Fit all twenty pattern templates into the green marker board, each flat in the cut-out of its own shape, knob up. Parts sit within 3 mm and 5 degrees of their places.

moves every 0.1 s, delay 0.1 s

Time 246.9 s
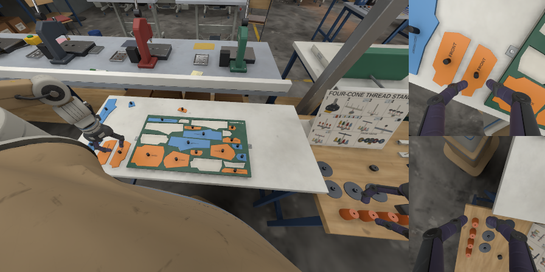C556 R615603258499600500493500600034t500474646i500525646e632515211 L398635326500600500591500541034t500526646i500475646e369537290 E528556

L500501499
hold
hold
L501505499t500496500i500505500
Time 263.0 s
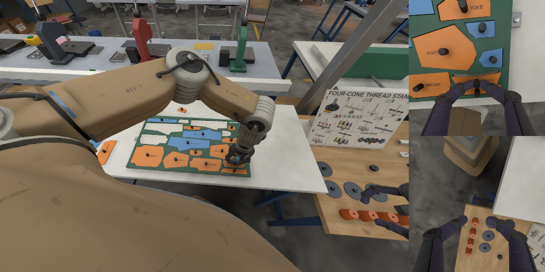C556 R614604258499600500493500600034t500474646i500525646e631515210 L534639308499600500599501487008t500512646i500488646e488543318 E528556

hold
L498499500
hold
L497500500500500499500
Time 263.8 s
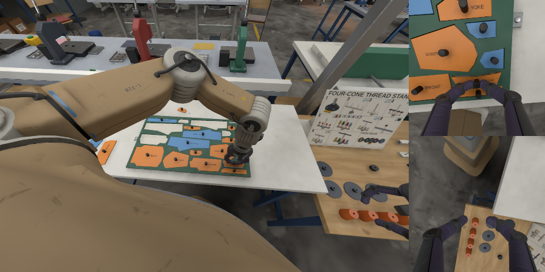C556 R614604258499600500493500600034t500474646i500525646e631515210 L533640308501600500599499486008t500512646i500488646e486543320 E528556

L498503499
L498503500
L499502500
L499501499
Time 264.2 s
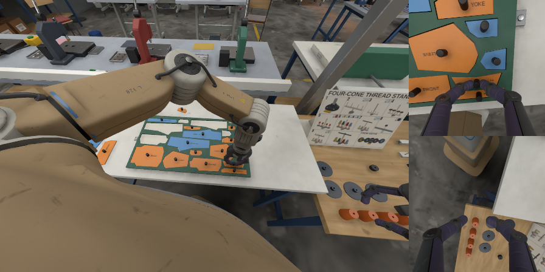C556 R614604258499600500493500600034t500474646i500525646e631515210 L533642308501600500599499486007t500512646i500488646e486545319 E528556

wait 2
Lt500495498i500508497
L498499499t500500501i500501500
L498497499t500502500i500498500
L498495500t500504500i500496500
L499487500t500511499i500490499
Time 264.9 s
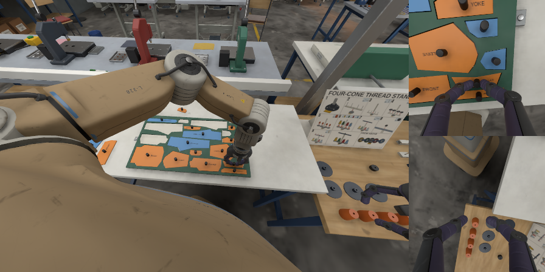C556 R614604258499600500493500600034t500474646i500525646e631515210 L533641308501600500599499486011t500514646i500486647e486544319 E528556

L497479500t500512500i500488500
L487474500500498500500t500508500i500491500
L473474502500496500500
L455484505499493500500e464489526
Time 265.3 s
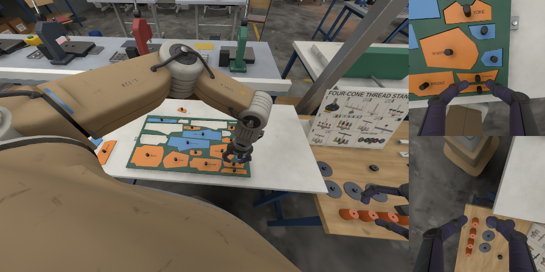C556 R614604258499600500493500600034t500474646i500525646e630515210 L529633309502600500599498488033t500525646i500475646e481538325 E528556

L438493507499491500500e453493529
L430499507499490501500
L429499507500489501500
L430500507500489501500
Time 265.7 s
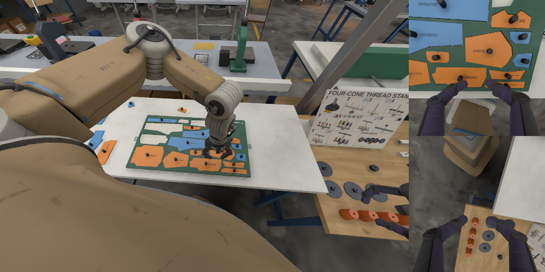C556 R614603258499600500493500600034t500474646i500525646e631515210 L505630312502600500600498501034t500525646i500475646e459536336 E528556

L430499507499489501500
L431500506499490501500
L431500506499490501500
L431500507499489501500
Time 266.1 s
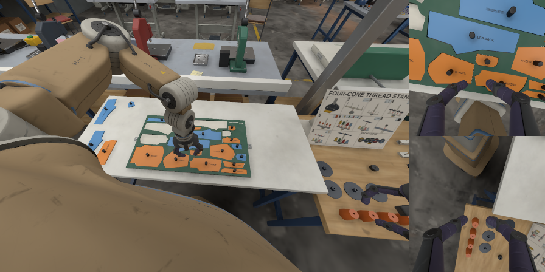C556 R615604257499600500493500600034t500474646i500525646e631515210 L477630315502600500599498516034t500525646i500475646e431537339 E528556

L430499507500489501500e422497481
L431499507500490501500e423497470
L431499507500490501500e424499458
L431500507500489501500e428500448
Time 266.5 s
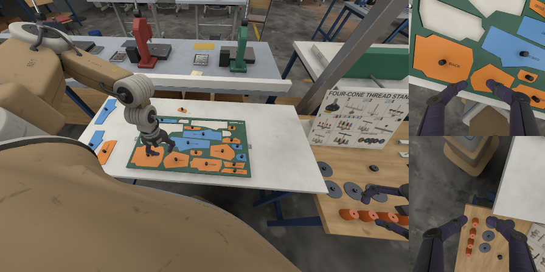C556 R615603257499600500493500600034t500474646i500525646e631515210 L448630319502600500595498531034t500525646i500475646e396536326 E528556

L432499507500489501500
L432499506500489501500
L431499507500489501500
L431499506500489501500
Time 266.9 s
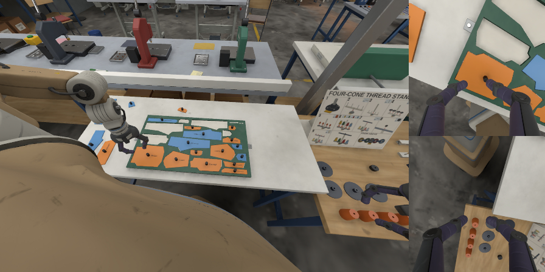C556 R615603258499600500493500600034t500474646i500525646e632515210 L420630322501600500589499546034t500525646i500475646e374537300 E528556

L431499506500490501500
L434499506500490501500
L436500507501490501500e493492478
L448505506501492501500
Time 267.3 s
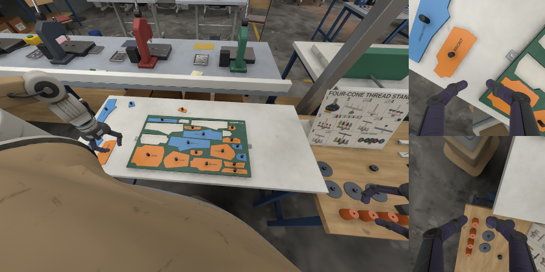C556 R615603258499600500493500600034t500474646i500525646e632515211 L392630326502600499581499559034t500525646i500475646e367537283 E528556

L463510504501494502500
L481513502
L494513501
L500508500
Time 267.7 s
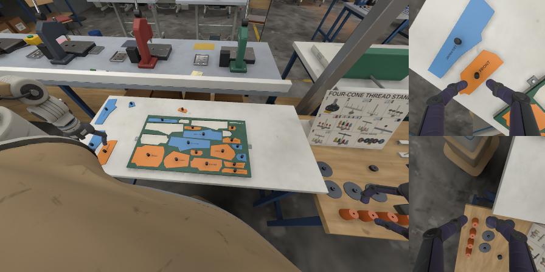C556 R615604258500600500493500600034t500474646i500525646e632516211 L378636327501600500576500565034t500525646i500475646e368536284 E528556

hold
hold
hold
L501505498t500495500i500504500
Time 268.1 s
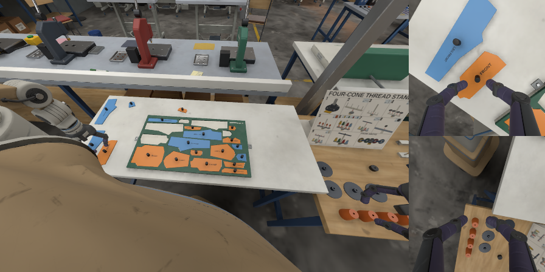C556 R615604258500600500493500600034t500474646i500525646e632516211 L378637328500600500577500564034t500525646i500475646e368536284 E528556

L502511498
L502513499t500495500
L502511499t500495500i500504500
L501507498t500495500i500504500
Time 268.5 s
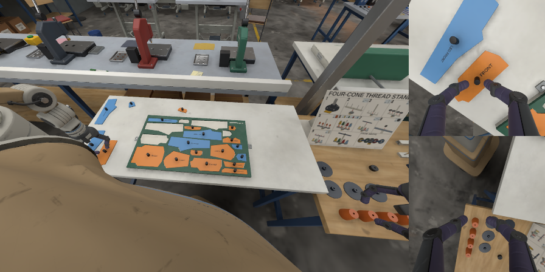C556 R615604258500600500493500600034t500474646i500525646e632516211 L379642327500600500576500564025t500520646i500478646e369537287 E528556

L500502498t500495500i500504500
L500500499t500495500i500504500
L500499499t500495500i500504500
Lt500495500i500504500
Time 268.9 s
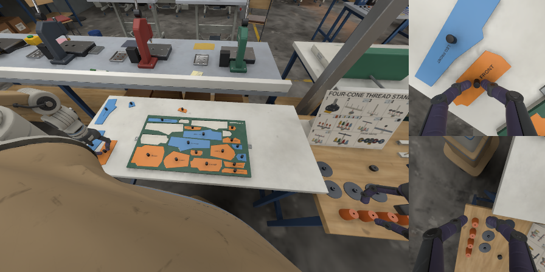C556 R615604258500600500493500600034t500474646i500525646e632516211 L379644327500600500576500564014t500514646i500483646e369537288 E528556

Lt500495500i500504500
Lt500499500i500501500
Lt500496498i500507497
Lt500492496i500513495
Lt500490495i500516493
L501497499i500515494
L500489499t500490496i500515494
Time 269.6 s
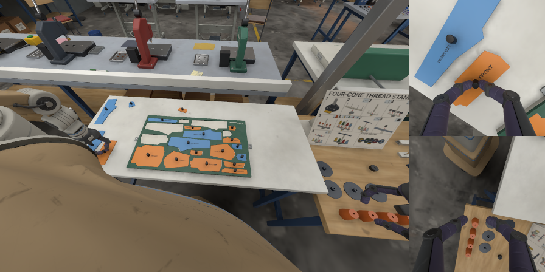C556 R615604258500600500493500600034t500474646i500525646e632516211 L379644327500600500576500564008t500510645i500486646e369537288 E528556

L501479499500499500500e497500490
L505470500500496500500e496500490
L513465503500491500500e498499494
L531475509499475500500e503501511
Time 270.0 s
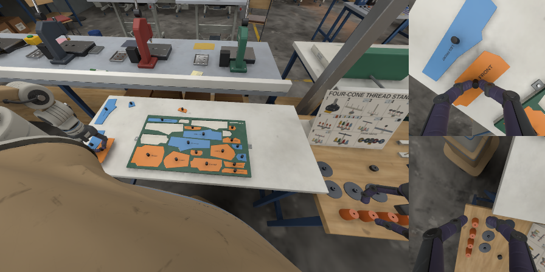C556 R615603258500600500493500600034t500474646i500525646e632515211 L380634328500600501574500568007t500510646i500486646e367536283 E528556

L549489516500460499500
L559497519500453499500
L561497518500451499500
L560498517500451499500
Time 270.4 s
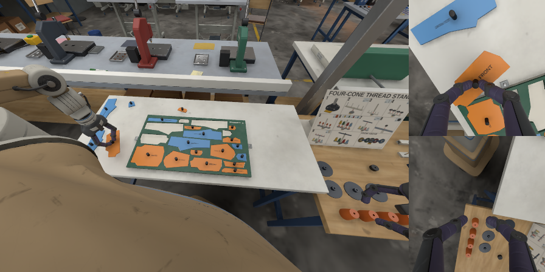C556 R615603258500600500493500600034t500474646i500525646e632515211 L400630334500600501526499596007t500510646i500486646e373536298 E528556

L560498517501450499500
L560498517501450499500
L556500516501454499500e539498546
L540509511500466499500
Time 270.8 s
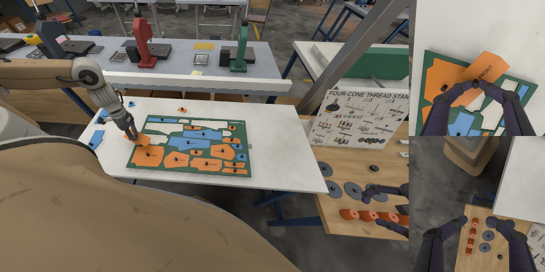C556 R615603258500600500493500600034t500474646i500525646e631515210 L425630342500600502457498590007t500510646i500486646e387536318 E528556

L523517507500480500500
L509520502500491500500
L502516500
L499507499
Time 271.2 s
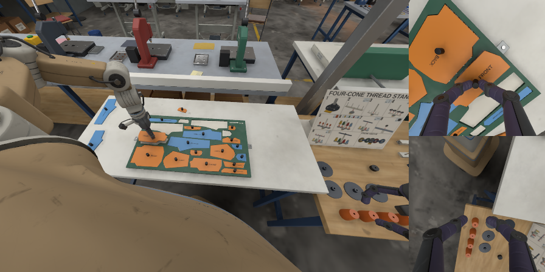C556 R615603257500600500493500600034t500474646i500525646e631515210 L434637345499600502435498576007t500510646i500486646e394539324 E528556

L499501499
hold
hold
L499500499499500499500
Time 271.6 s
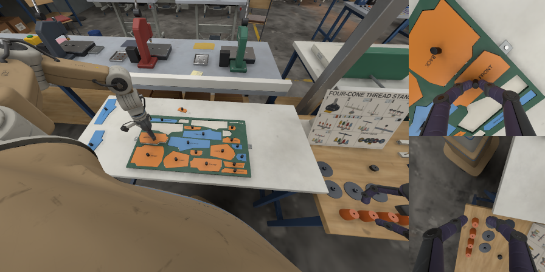C556 R615603258499600500493500600034t500474646i500525646e631515210 L434639345499600502435498576007t500510646i500486646e394539324 E528556

L499501499498500499500
L499501499498500500500
L500501499
L500502499
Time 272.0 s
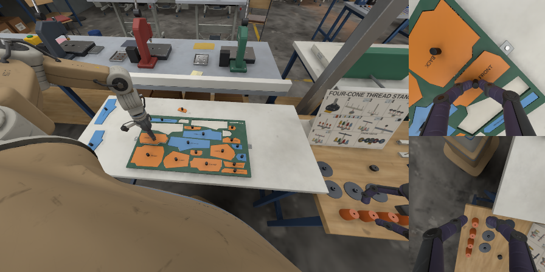C556 R615603258499600500493500600034t500474646i500525646e631515210 L434640345500600500435500576007t500510646i500486646e394539324 E528556

L500503499
L500503499
L500502499
hold
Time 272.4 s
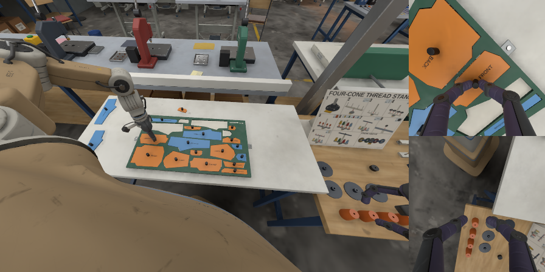C556 R615603258499600500493500600034t500474646i500525646e631515210 L434641345500600500435500576007t500510646i500486646e395540324 E528556

hold
L500496499
L500494499
L499492499
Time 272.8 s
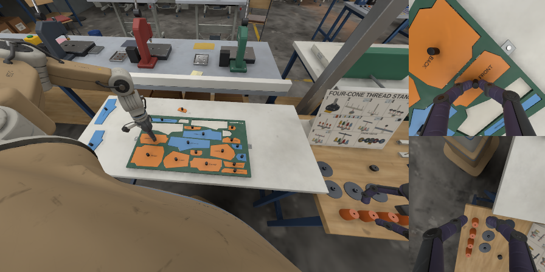C556 R615603258499600500493500600034t500474646i500525646e631515210 L434640345500600500435500576007t500510646i500486646e395540324 E528556

L499492499
hold
hold
hold
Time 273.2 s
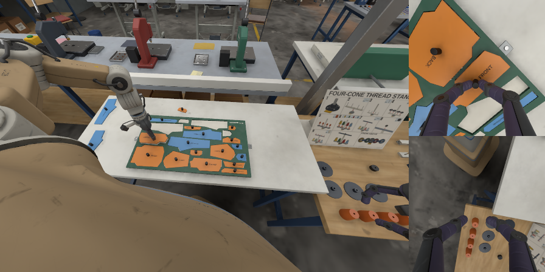C556 R615603258499600500493500600034t500474646i500525646e631515210 L434639345500600500435500576007t500510646i500486646e394539324 E528556

L501498498
L501499498
L501500499
L500502499
L500502499
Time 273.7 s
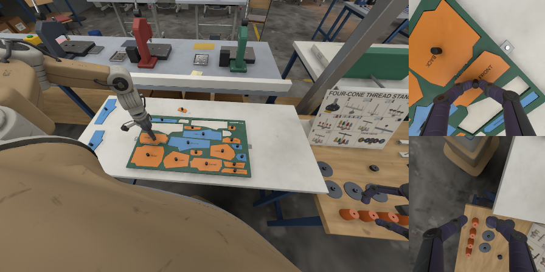C556 R615603258499600500493500600034t500474646i500525646e631515210 L434640345500600500435500576007t500510646i500486646e394540324 E528556

L500503499
L500502499
L500502499
hold
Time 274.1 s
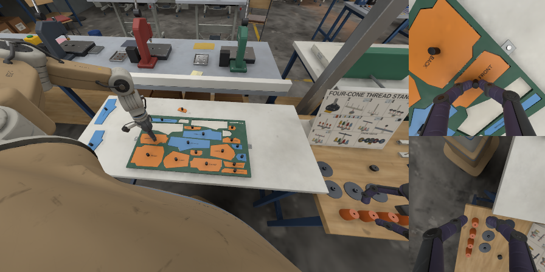C556 R615603258499600500493500600034t500474646i500525646e631515210 L434641345500600500435500576007t500510646i500486646e395540324 E528556

hold
L500500499
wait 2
L500497499
L500494499
L500492499
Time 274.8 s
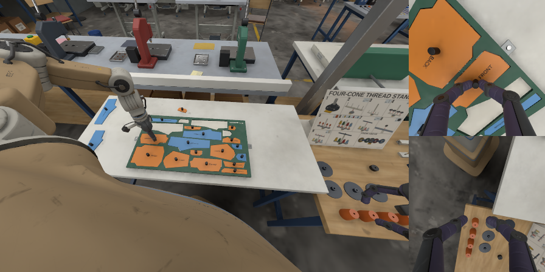C556 R615603258499600500493500600034t500474646i500525646e631515210 L434640345500600500435500576007t500510646i500486646e395540324 E528556

L500493499
L500495498
hold
hold
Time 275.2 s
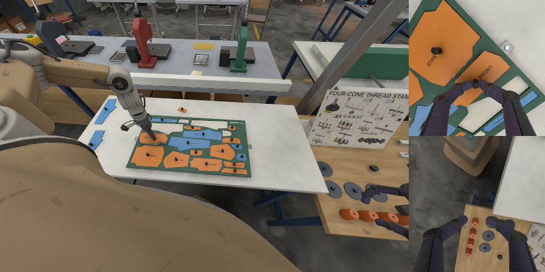C556 R615603258500600500493500600034t500474646i500525646e631515210 L434639344500600500435500576007t500510646i500486646e394539324 E528556

hold
L499499500499500501500
L499501500
L500502499
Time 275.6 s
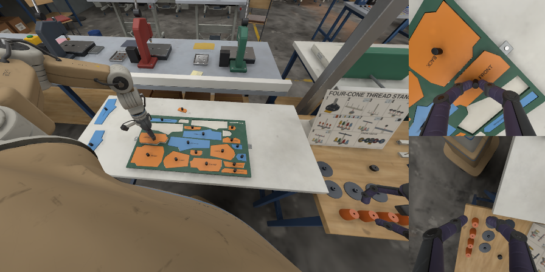C556 R615603258499600500493500600034t500474646i500525646e631515210 L434639345499600499435500576007t500510646i500486646e395539325 E528556

L500502498
L500502499
L500503499
L500502499
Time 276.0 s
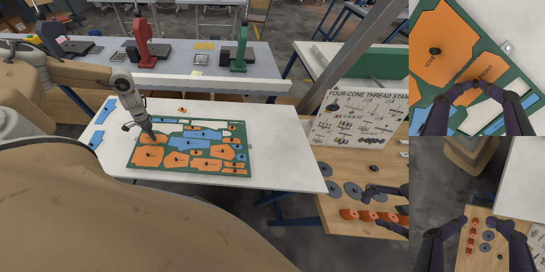C556 R615603257499600500493500600034t500474646i500525646e631515210 L434641345499600499435500576007t500510646i500486646e395540325 E528556

L499501499
L500500499
hold
L500499499
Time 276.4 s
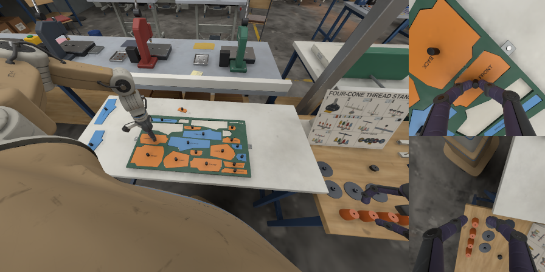C556 R615603258499600500493500600034t500474646i500525646e631515210 L434641345499600499435500576008t500510646i500486646e395540325 E528556

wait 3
Lt500495498i500508497
L500498499t500501500i500501500
L500496499t500502500i500498500
L500494499t500504500i500496500
L500488499t500513500i500489500
L498480499t500514500i500488500
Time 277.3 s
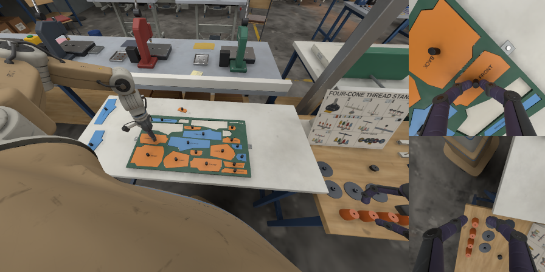C556 R615603257499600500493500600034t500474646i500525646e631515210 L434640344499600499435500576014t500514646i500483646e395540324 E528556

L491475498t500510500i500494500
L480475496
L461483494
L445492493
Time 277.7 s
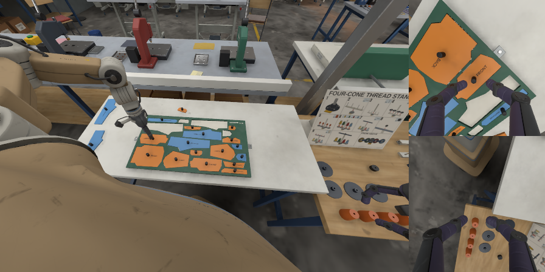C556 R615603257499600500493500600034t500474646i500525646e631515210 L428630344499600499435500576034t500526646i500475646e386536317 E528556

L438498492501500500500
L437499492
L437499492
L438499492e484502467
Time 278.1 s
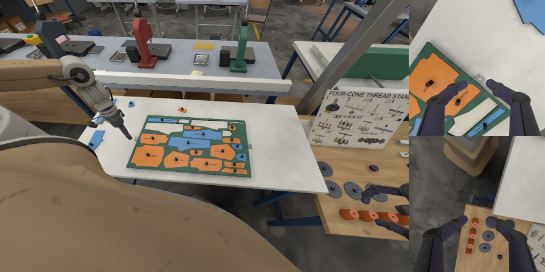C556 R615603258499600500493500600034t500474646i500525646e632515210 L402630341500600500435500576034t500526646i500475646e374536301 E528556

L439499491e488505472
L439498492e491502476
L439498492501500500500
L441500492
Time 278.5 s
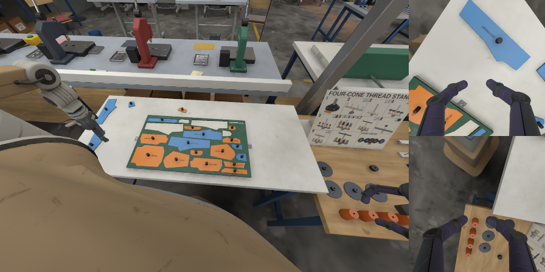C556 R615604258500600500493500600034t500474646i500525646e632516211 L376630339500600500435500576034t500526646i500475646e370537290 E528556

L453505493
L469511496
L485513499
L495512499
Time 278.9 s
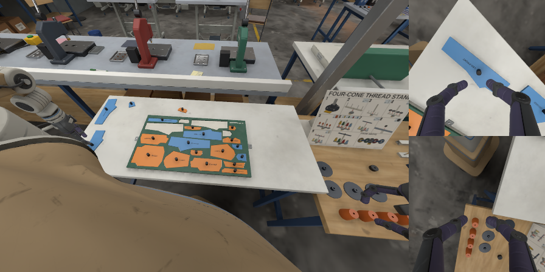C556 R615604258500600500493500600034t500474646i500525646e632516211 L359634337501600500435500576034t500526646i500475646e370537292 E528556

L500507499
hold
hold
hold
